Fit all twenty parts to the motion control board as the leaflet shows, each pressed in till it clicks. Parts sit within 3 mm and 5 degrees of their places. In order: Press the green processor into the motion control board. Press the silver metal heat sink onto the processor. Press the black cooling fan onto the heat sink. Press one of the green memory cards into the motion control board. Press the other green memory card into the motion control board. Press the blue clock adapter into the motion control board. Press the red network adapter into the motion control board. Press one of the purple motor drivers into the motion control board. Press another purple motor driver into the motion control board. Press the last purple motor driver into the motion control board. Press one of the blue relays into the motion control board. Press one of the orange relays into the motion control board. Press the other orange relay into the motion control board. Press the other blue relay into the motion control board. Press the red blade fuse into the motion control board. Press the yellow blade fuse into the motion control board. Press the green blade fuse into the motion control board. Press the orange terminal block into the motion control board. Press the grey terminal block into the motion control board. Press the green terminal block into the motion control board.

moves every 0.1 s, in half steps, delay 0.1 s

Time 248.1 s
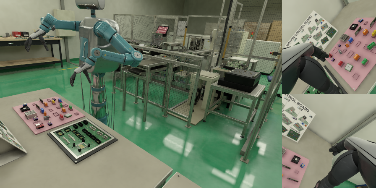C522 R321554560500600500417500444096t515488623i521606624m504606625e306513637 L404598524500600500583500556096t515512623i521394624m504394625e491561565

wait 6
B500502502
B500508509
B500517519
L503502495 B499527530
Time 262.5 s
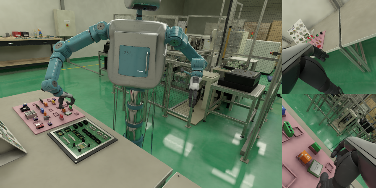C522 R380642517501600500554500584030t516516607i516577607m506544575e369551549 L574598475500600500520500598096t515512623i521394624m504394625e608561565

R499522503500496500500
R500508500
hold
hold
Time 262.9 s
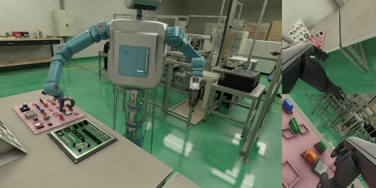C522 R380647518500600500550500587030t516516607i516577607m506544575e371554547 L574598475500600500520500598096t515512623i521394624m504394625e608561565

R502512499
R502524499498502501500
R502530499
R502530499
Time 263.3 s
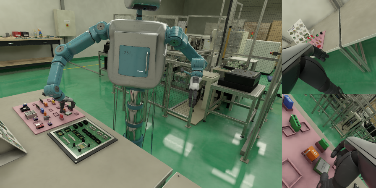C522 R380651518500600499551500586030t516516607i516577607m506544575e372555547 L574598475500600500520500598096t515512623i521394624m504394625e608561565

R500526500
R500520500
R500510500501500502500
hold
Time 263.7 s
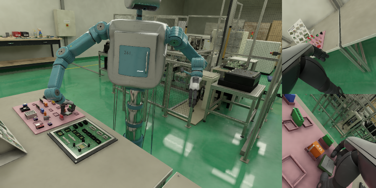C522 R380656518500600500551500586029t516516607i516577607m506544575e375559545 L574598475500600500520500598096t515512623i521394624m504394625e608561565

hold
Rt500504499i500497500
Rt500506499i500495500
hold
Ri500495500
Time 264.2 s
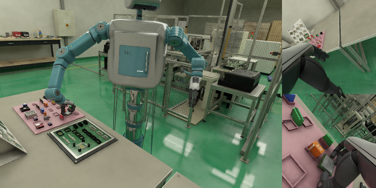C522 R380656518499600500551501586027t516518607i516576607m506544575e375559545 L574598475500600500520500598096t515512623i521394624m504394625e608561565

Rt500502500i500495500
Rt500500501i500498500
Rt500500499i500498499m500500499
Rt500503499i501496498m500500497
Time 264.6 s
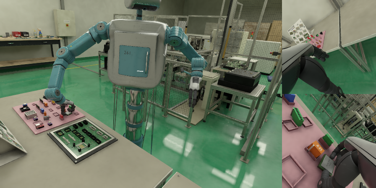C522 R380655518499600500551501586021t516522607i517571608m506544575e375559545 L574598475500600500520500598096t515512623i521394624m504394625e608561565

Rt500501499i500498499
Rt500503499i500496499m500500497
Rt501504499i501495499m500500497
Rm500500497
Rt500505499i501494498m500500497
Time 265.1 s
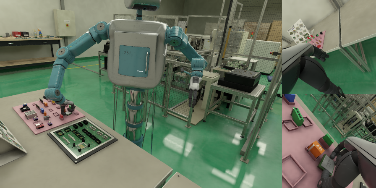C522 R380656518499600500551501586020t517522606i517571607m506544571e375559545 L574598475500600500520500598096t515512623i521394624m504394625e608561565

hold
R498494501
R500486500t500506498i501492497m500500498
R500474500t500508498
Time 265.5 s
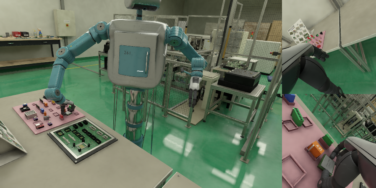C522 R380655518499600500551501586020t517522607i517571608m506544568e375558545 L574598475500600500520500598096t515512623i521394624m504394625e608561565

R500462500i501491497m500501498
R500450500
R500444500t501510497i502490497m500501498
R500450500
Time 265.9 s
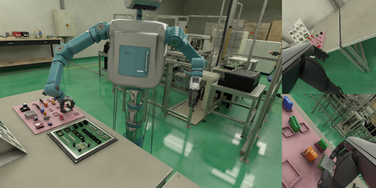C522 R380647518499600500551501586021t517522607i517570608m506545566e371554548 L574598475500600500520500598096t515512623i521394624m504394625e608561565

R500462500t501511496i502489496m500500498
R500478500
hold
hold
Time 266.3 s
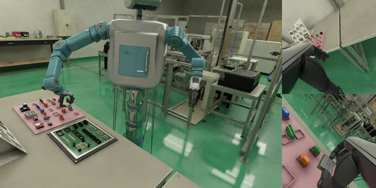C522 R380639518499600500551501586021t517522607i517570608m506545564e368549551 L574598475500600500520500598096t515512623i521394624m504394625e608561565

hold
B503498500
B513492500
B524485500
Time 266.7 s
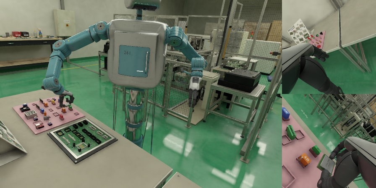C522 R380639518499600500551501586021t517522607i517570608m506545563e367549550 L574598475500600500520500598096t515512623i521394624m504394625e607561564

B528483500
B521488500
hold
hold
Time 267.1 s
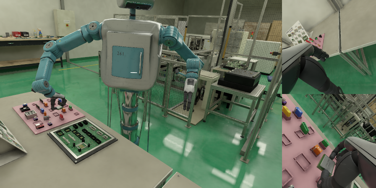C522 R370640508500600500551500586021t517522607i517570608m506545563e359549541 L564598465500600501520499598096t515512623i521394624m504394625e599561556

hold
hold
hold
hold
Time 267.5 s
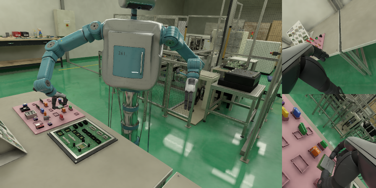C522 R372639509499600500551500586021t517522607i517570608m506545563e359549542 L566598466500600500520500598096t515512623i521394624m504394625e600561556

hold
hold
hold
R507498487500508500500
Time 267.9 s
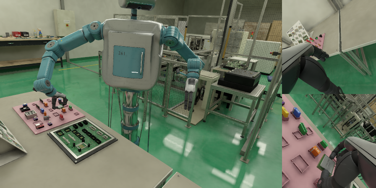C522 R372639509499600500551501586021t517522607i517570608m506545563e359549542 L566598466500600500520500598096t515512623i521394624m504394625e599561556

R517494476500516500500
R530494463500526500500
R537496453500532500500
R540498448500536500500
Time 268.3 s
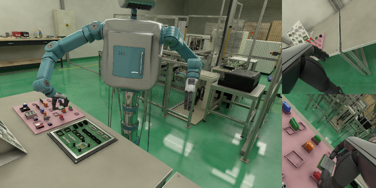C522 R376638503499600500563501578021t517522607i517570608m506545563e360550540 L566598466500600500520500598096t515512623i521394624m504394625e599561556

R541500445500538500500
R543500444500538500500
R541500445500536500500
R541500445497536499500
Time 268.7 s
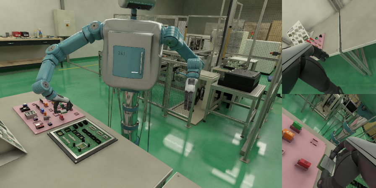C522 R385638492499600501581500558021t517522607i517570608m506545563e364554534 L566598466500600500520500598096t515512623i521394624m504394625e599561556

R541500445497538499500
R542500447500538500500
R542500447500538500500
R541500445500536500500
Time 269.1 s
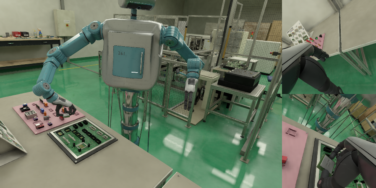C522 R394638480499600501594500533021t517522607i517570608m506545563e367557530 L566598466500600500520500598096t515512623i521394624m504394625e599561556

R541500445498536501500
R541500445498538501500
R542500447500538500500e513506481
R541498445500538500500
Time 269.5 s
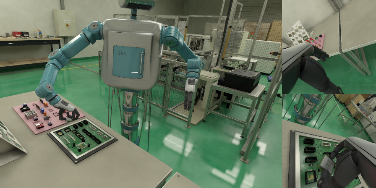C522 R403638468499600501600501506021t517522607i517570608m506545563e371560526 L566598466500600500520500598096t515512623i521394624m504394625e599561556

R541498445498536501500
R541500445497536499500
R541500445497538499500
R541500445500538500500
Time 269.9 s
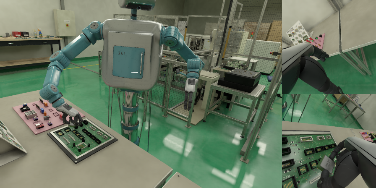C522 R412638456500600501598500478021t517522607i517570608m506545563e375562522 L566598466500600500520500598096t515512623i521394624m504394625e599561556

R542498447500538500500
R542498447498538501500
R542502447498536501500
R541512445498536501500
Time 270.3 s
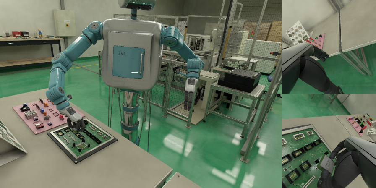C522 R421638445500600501588501452021t517522607i517570608m506545563e380564517 L566598466500600500520500598096t515512623i521394624m504394625e599561556

R540524448500536500500
R528546464500526500500
R515564481498514501500
R505562494
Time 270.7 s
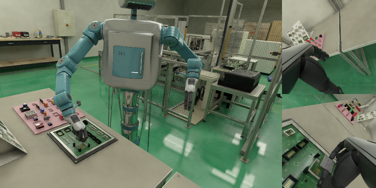C522 R428645435500600501575501434021t517522607i517570608m506545563e389567511 L566598466500600500520500598096t515512623i521394624m504394625e599561556

R500544500
R499524503
hold
hold
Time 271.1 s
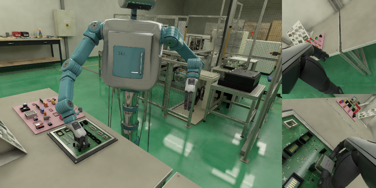C522 R428653435500600501575500433021t517522607i517570608m506545563e397570510 L566598466500600500520500598096t515512623i521394624m504394625e599561556

R500500500
R499500498502500499500
R499502496508502498500
R498504494513504494500
R499506498511502494500
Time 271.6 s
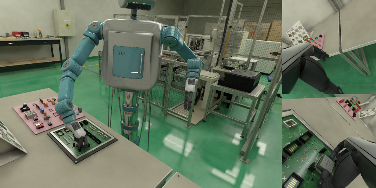C522 R428653435501600503574501433021t517522607i517570608m506545563e398570508 L566598466500600500520500598096t515512623i521394624m504394625e599561556

R500506500
R500504500
hold
hold
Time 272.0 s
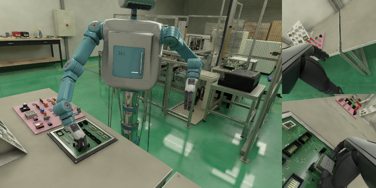C522 R428654435503600507574502432021t517522607i517570608m506545563e401569506 L566598466500600500520500598096t515512623i521394624m504394625e599561556

Rt500508497i501492497
R500502500t500503499i500497499
Rt500499500i500501500
R500500500
R501492502493500504500t500498500i500501500
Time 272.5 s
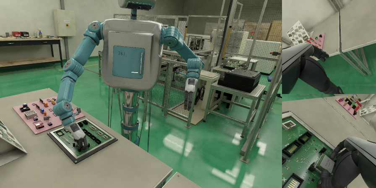C522 R428654435503600507574503432021t518522607i517570608m506545563e401569506 L566598466500600500520500598096t515512623i521394624m504394625e599561556

R502484506485500507500i500502500e455500529
R500488506489500504500t499498500i499503500m500499502
R501496504t499499500m500499506
Rm500498507
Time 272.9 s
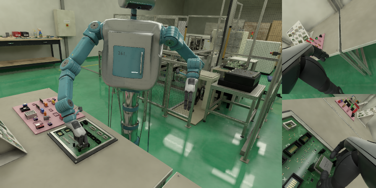C522 R428652435500600500574500432024t517519607i517573608m506544564e395569510 L566598466500600500520500598096t515512623i521394624m504394625e599561556

Rt500504500i501497500m500500509
Rt501509500i501491500
Rt500507500i500498500m500501503
Rt500504498i500497498m500500499
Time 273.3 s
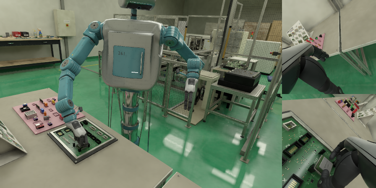C522 R428652435500600500574500432017t517525607i517568608m506544574e395569510 L566598466500600500520500598096t515512623i521394624m504394625e599561556

Rt500500499i501496500m499500500
Rt500499500
Rt500501501i500496501m500500501
Rt500504500i500497500
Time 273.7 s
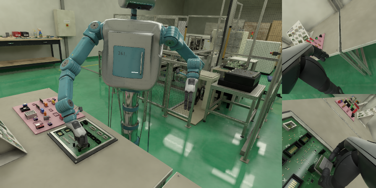C522 R428652435500600500574500432013t517526606i518565608m506543574e395569510 L566598466500600500520500598096t515512623i521394624m504394625e599561556

hold
Rt500501499i500498499
Rt501504498i501494497m500500498
Rt500501500i500499500m500500501
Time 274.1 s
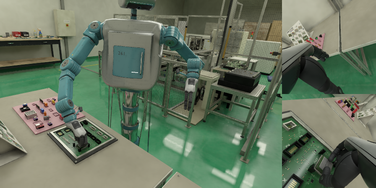C522 R428652435500600500574500432009t517530606i518563608m506543574e395569510 L566598466500600500520500598096t515512623i521394624m504394625e599561556

Rt500502499i500497499m500500499
R500506500t500500501i499503501m500500501
R500512500
R501518502
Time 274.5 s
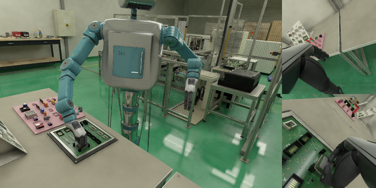C522 R428653435500600501574500432005t518532606i518561607m506543574e395570510 L566598466500600500520500598096t515512623i521394624m504394625e599561556

R499524504i500502502
R499534504t500499501i499502502
R499540504t500499502i499503503
R500540506i499504504
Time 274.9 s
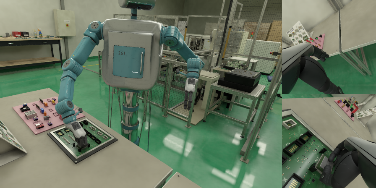C522 R429653435501600499573499432005t518532604i519560605m506543574e397570509 L566598467500600500520500598096t515512623i521394624m504394625e599561556

R498536507t500497503
R497516505t500500503i499501503m500500499
R497494505t500503502i499499502m500500497
R499470504t500505500i500497500
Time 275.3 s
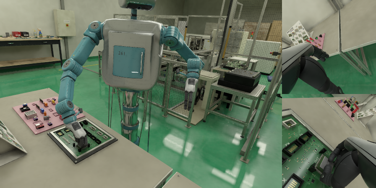C522 R429653435501600500574500432003t518533604i519559605m506543573e397570509 L566598467500600500520500598096t515512623i521394624m504394625e599561556

R499450503t500504499i500498500m500500497
R501436502t499496502i499504502m500500502
R501434502t500494502m500500502
R499454498500500500500t500495502
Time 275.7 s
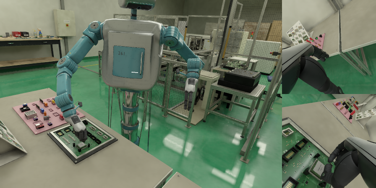C522 R428644435500600500574500432000t518536605i519559606m506543571e390567511 L566598466500600500520500598096t515512623i521394624m504394625e599561556

Rm500500502
hold
hold
R500486500
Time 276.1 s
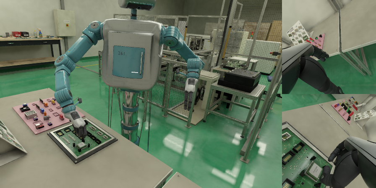C522 R428639435500600500574500432007t518531606i518563608m506543574e386565512 L566598466500600500520500598096t515512623i521394624m504394625e599561556

R500472500
R498468501
R500474500
R500486500
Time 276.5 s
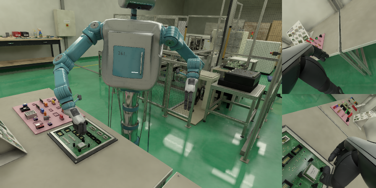C522 R428633435500600500574500432007t518531606i518563608m506543574e384564513 L566598466500600500520500598096t515512623i521394624m504394625e599561556

R500496500
hold
R500500500
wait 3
R501500497
hold
hold
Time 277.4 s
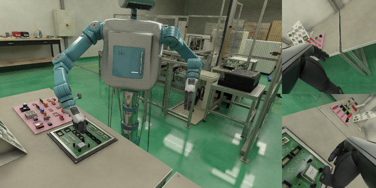C522 R428632435500600500574500432007t518531606i518563608m506543574e383563512 L566598466500600500520500598096t515512623i521394624m504394625e599561556

hold
Rt500499501i500501502
Rt500493508i498510511m499499509
Rt501480517i499524517m498512533
Rt501465515i502535513m497542547
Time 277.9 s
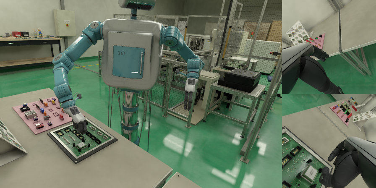C522 R428632435500600500574500432014t518527612i516569616m506542580e384563512 L566598466500600500520500598096t515512623i521394624m504394625e599561556

Rt500466508i506528505m500556539
Rt498480502i506515500m501544517
Rt497491499i505505500m503523502
Rt497496499i503504499m502513499
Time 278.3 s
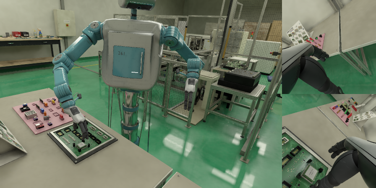C522 R428632435500600500574500432093t517491624i522603625m505596626e384563512 L566598466500600500520500598096t515512623i521394624m504394625e599561556

hold
R497500503500502500500t499506501i500497501m500495500
R481502514500508500500t500511501i500490501m500488500
R460502527500516500500t500512501i500488501m500488500
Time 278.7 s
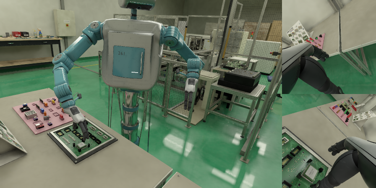C522 R428632435500600500573500431095t515492624i524603625m507601625e383563513 L566598466500600500520500598096t515512623i521394624m504394625e599561556

R437502541500526500500t500511500i500490499m500490500
R424504551500532500500t500504500i500493499m500495500
R417506556500536500500t500504500i500496500m500496500
R415506556500536500500t500503500i500499500
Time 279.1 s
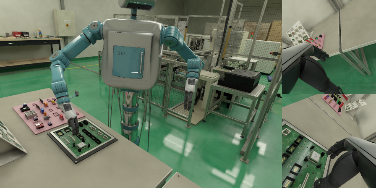C522 R414633444500600500558500418071t515504625i524589625m507589625e374562524 L566598466500600500520500598096t515512623i521394624m504394625e599561556

R413504557500536500500t500509500i500497500m500496499
R414504559500538500500t500501500i500499500m500499500
R414506559500538500500m500501500
R414506559498536501500
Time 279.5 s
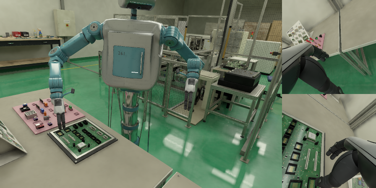C522 R398634455500600500536500407063t515509625i524587625m506586625e365558540 L566598466500600500520500598096t515512623i521394624m504394625e599561556

R413504557498536501500
R413504557500536500500
R413506557500538500500
R414506559500538500500
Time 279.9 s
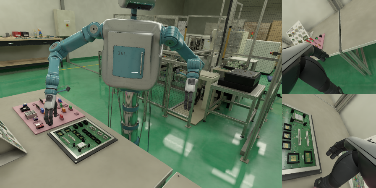C522 R377635469500600499506499400067t515506625i524587625m507588625e360552554 L566598466500600500520500598096t515512623i521394624m504394625e599561556

R414504559500536500500
R413504557500536500500
R415506556501538502500
R414506559501538502500
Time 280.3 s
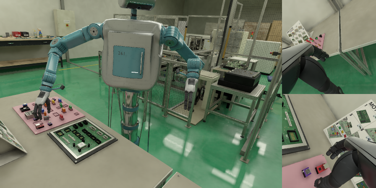C522 R358636482500600499479499402067t515506625i524587625m507588625e358546564 L566598466500600500520500598096t515512623i521394624m504394625e599561556

R414506559500538500500
R413504557500536500500
R413506557501536502500e500486519
R415508556501536502500e500490515
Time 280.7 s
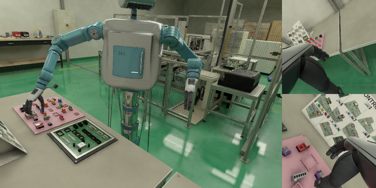C522 R340637494500600499453499412067t515506625i524587625m507588625e357542570 L566598466500600500520500598096t515512623i521394624m504394625e599561556

R424514551501532502500
R439522540500526500500
R462530525500518500500
R481530512
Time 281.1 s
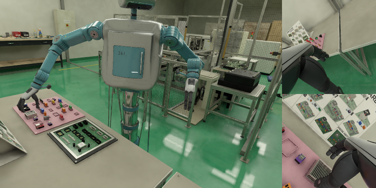C522 R325640504500600499435499424067t515506625i524587625m507588625e358542573 L566598466500600500520500598096t515512623i521394624m504394625e599561556

R495520504501502502500
hold
hold
hold
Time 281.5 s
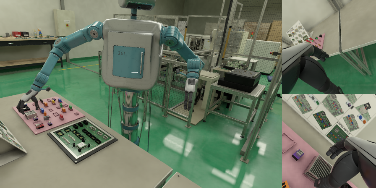C522 R323644505499600499434498425067t515506625i524587625m507588625e360546572 L566598466500600500520500598096t515512623i521394624m504394625e599561556

R499516503500502500500
R497530503500504500500
R498528501
R501518497
